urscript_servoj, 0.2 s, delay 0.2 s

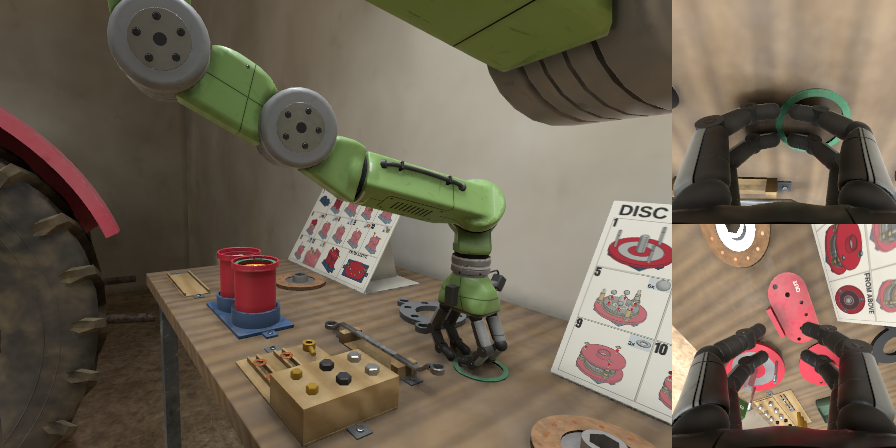R joints 20 -11 69 52 125 142 128, 484 -347 999, 0 0 -100, 91 -41 -1, 39, tips 18 -27 147, 18 27 146, -18 28 146, -18 -28 146. L joints -15 7 43 27 27 -91 132, 527 75 799, 0 0 -100, -1 -100 0, 7, tips 18 12 131, 18 -11 132, -18 -12 132, -18 12 132. Torso joints 818. Base. Camera 4 -321 1109, 55 82 -14, 83 -55 2
servoj([0.3566, -0.1945, 1.2121, 0.9002, 2.1742, 2.4822, 2.2356]) # right
rq_move(177) # right
set_thumb([0.018, -0.027, 0.147]) # right
set_index([0.018, 0.027, 0.146]) # right
set_middle([-0.018, 0.028, 0.146]) # right
set_ring([-0.018, -0.028, 0.146]) # right
servoj([-0.2674, 0.1250, 0.7436, 0.4694, 0.4728, -1.5943, 2.3056]) # left
rq_move(240) # left
set_thumb([0.018, 0.012, 0.131]) # left
set_index([0.018, -0.011, 0.132]) # left
set_middle([-0.018, -0.012, 0.132]) # left
set_ring([-0.018, 0.012, 0.132]) # left
set_torso([0.818])
set_base([0.000, 0.000, 0.0000])

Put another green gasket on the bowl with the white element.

rq_move(176) # right
servoj([-0.2675, 0.1255, 0.7418, 0.4689, 0.4724, -1.5928, 2.3050]) # left
rq_move(255) # left
set_thumb([0.018, 0.010, 0.129]) # left
set_index([0.018, -0.006, 0.128]) # left
set_middle([-0.018, -0.006, 0.128]) # left
set_ring([-0.018, 0.006, 0.128]) # left
